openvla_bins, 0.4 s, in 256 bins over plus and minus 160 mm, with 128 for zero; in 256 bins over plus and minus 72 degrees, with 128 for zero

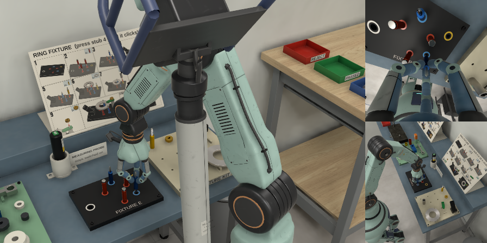R -142 169 1367, -2 82 57, 90 -24 37, 8, tips 0 -11 146, 11 6 146, -10 6 146. Base. Camera 978, 2 -82 -57

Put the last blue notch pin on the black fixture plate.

128 132 131 128 128 128 0 128 128 128 128 128 128 128 128 128 128 128 128
